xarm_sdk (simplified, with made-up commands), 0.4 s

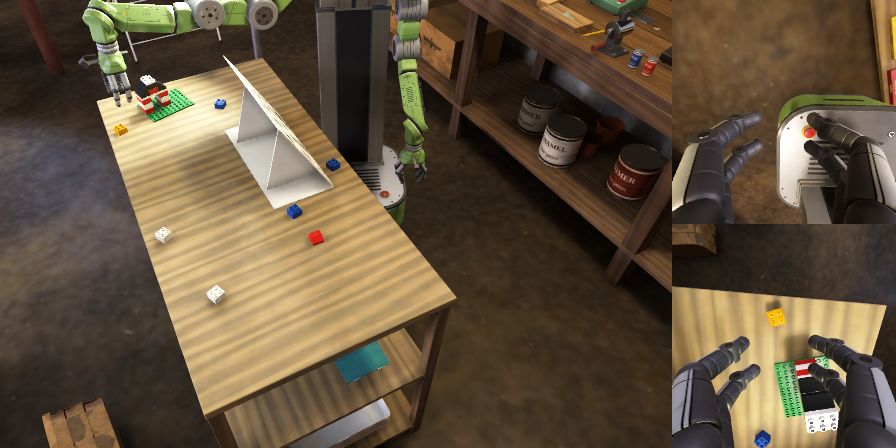R 321 -785 928, 4 -9 -100, -86 -50 1, 65, tips 19 -46 147, 18 35 147, -18 37 147, -18 -37 147. L 249 206 442, 0 0 -100, 0 -100 0, 49, tips 18 33 146, 18 -33 146, -18 -33 146, -18 33 146. Base. Camera 1816 -148 1865, -68 2 -73, 5 100 -2
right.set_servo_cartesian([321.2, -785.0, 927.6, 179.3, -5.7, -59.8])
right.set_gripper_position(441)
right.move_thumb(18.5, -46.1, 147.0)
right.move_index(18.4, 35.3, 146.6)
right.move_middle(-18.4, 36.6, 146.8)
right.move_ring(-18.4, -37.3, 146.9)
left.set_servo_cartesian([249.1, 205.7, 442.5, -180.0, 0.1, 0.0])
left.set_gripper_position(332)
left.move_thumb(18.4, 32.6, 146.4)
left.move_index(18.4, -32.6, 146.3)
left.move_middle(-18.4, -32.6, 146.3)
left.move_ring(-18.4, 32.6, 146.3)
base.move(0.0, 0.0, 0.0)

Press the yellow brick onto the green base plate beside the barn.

right.set_servo_cartesian([339.3, -796.9, 865.9, 177.6, -6.7, -45.8])
right.set_gripper_position(346)
right.move_thumb(18.5, -39.5, 147.0)
right.move_index(18.4, 30.3, 146.6)
right.move_middle(-18.4, 29.6, 146.8)
right.move_ring(-18.4, -30.2, 146.9)
left.set_servo_cartesian([249.2, 205.7, 442.3, -180.0, 0.1, 0.0])
left.set_gripper_position(335)
left.move_thumb(18.4, 32.9, 146.5)
left.move_index(18.4, -33.3, 146.1)
left.move_middle(-18.4, -33.3, 146.1)
left.move_ring(-18.4, 33.3, 146.1)
base.move(-0.1, 0.1, 0.0)
